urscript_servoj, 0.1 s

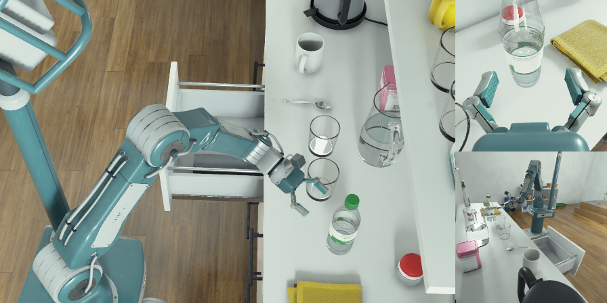R joints -48 39 102 -88 69 136, 527 289 364, 83 -47 -30, -48 -87 4, 70. Base. Camera 446 -536 1698, -9 57 -81, 99 17 1
servoj([-0.8422, 0.6740, 1.7841, -1.5336, 1.2042, 2.3813])
rq_move(1)
set_base([0.000, 0.000, 0.0000])

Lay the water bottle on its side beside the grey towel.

servoj([-0.8481, 0.7604, 1.7377, -1.6196, 1.2966, 2.4860])
